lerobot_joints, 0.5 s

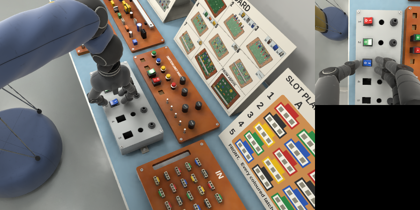R joints -5 113 0 121 -67 25 136, 534 -559 78, 1 18 -98, 99 -16 -1, 39, tips 0 -31 177, 15 30 179, -15 29 178. Torso joints 567. Base. Camera 393 -1055 779, 30 47 -83, 85 -52 1
{"j1.pos": -4.9, "j2.pos": 112.8, "j3.pos": 0.0, "j4.pos": 120.5, "j5.pos": -66.6, "j6.pos": 24.5, "j7.pos": 135.7, "grip.pos": 25, "thumb_x.pos": 0.0, "thumb_y.pos": -31.4, "thumb_z.pos": 176.6, "index_x.pos": 15.2, "index_y.pos": 29.8, "index_z.pos": 178.7, "middle_x.pos": -15.2, "middle_y.pos": 29.5, "middle_z.pos": 178.1, "t1.pos": 566.5, "forward.pos": 0.0, "left.pos": 0.0, "turn_left.pos": 0.0}

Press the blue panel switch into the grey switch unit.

{"j1.pos": -16.1, "j2.pos": 120.4, "j3.pos": 7.3, "j4.pos": 120.4, "j5.pos": -65.3, "j6.pos": 19.6, "j7.pos": 140.3, "grip.pos": 25, "thumb_x.pos": 0.0, "thumb_y.pos": -31.4, "thumb_z.pos": 176.6, "index_x.pos": 15.2, "index_y.pos": 29.9, "index_z.pos": 178.6, "middle_x.pos": -15.2, "middle_y.pos": 30.2, "middle_z.pos": 178.1, "t1.pos": 566.5, "forward.pos": 0.0, "left.pos": -0.1, "turn_left.pos": -0.1}
